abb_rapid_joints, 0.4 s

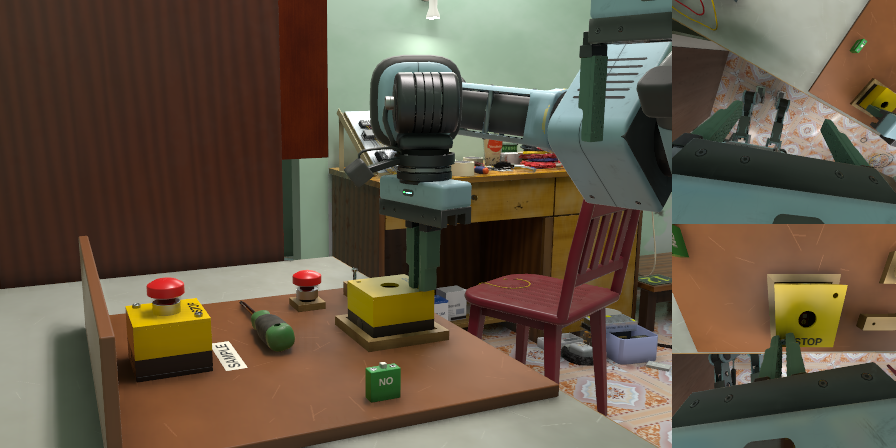R joints -13 97 53 138 98 -91 56, 349 -353 86, 0 0 -100, -5 -100 0, 8. L joints 149 1 -75 94 117 -102 99, 359 -69 275, 0 0 -100, 0 -100 0, 110. Torso joints 302. Base. Camera 936 244 312, -60 -78 -19, -79 61 -1
T_ROB_R: MoveAbsJ [-13.2,96.9,53.3,137.5,97.7,-90.9,55.9], vmax, fine, tool0;
T_ROB_R: g_MoveTo 7.7;
T_ROB_L: MoveAbsJ [149.1,1.1,-75.4,93.9,117.0,-101.9,98.9], vmax, fine, tool0;
T_ROB_L: g_MoveTo 110.0;
Set_torso [302.4];
Set_base [0.0,0.0,0.0];

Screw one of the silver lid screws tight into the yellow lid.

T_ROB_R: MoveAbsJ [-11.8,97.1,51.7,137.4,97.8,-90.6,107.5], vmax, fine, tool0;
T_ROB_R: g_MoveTo 0.0;
T_ROB_L: MoveAbsJ [149.1,1.1,-75.4,93.9,116.9,-101.9,98.9], vmax, fine, tool0;
